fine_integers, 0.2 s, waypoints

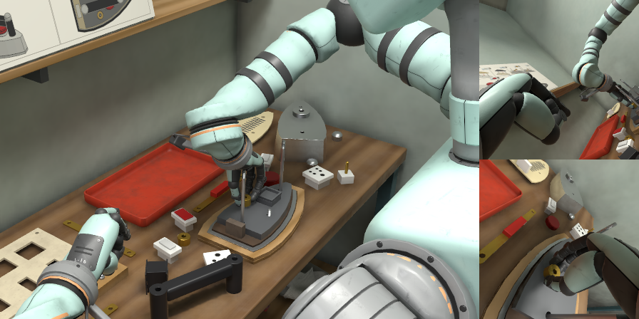R 483 -188 49, 0 0 -100, -7 -100 0, 14, tips 13 26 104, 20 53 105, 5 52 105. L 451 132 166, 33 -78 -53, -20 49 -85, 0, tips 18 -37 67, 15 -39 104, 5 -37 62. Base. Camera -43 596 650, 50 -72 -49, -82 -58 3
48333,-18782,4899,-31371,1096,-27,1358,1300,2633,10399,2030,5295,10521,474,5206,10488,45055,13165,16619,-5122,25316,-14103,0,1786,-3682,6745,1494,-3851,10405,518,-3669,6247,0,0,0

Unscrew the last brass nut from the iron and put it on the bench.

48313,-18797,4879,-30765,-6258,-2,28,1229,3926,9902,1888,4556,10293,483,4561,10220,45062,13138,16610,-5126,25321,-14087,0,1784,-3696,6741,1491,-3933,10462,543,-3621,6226,-1,1,1
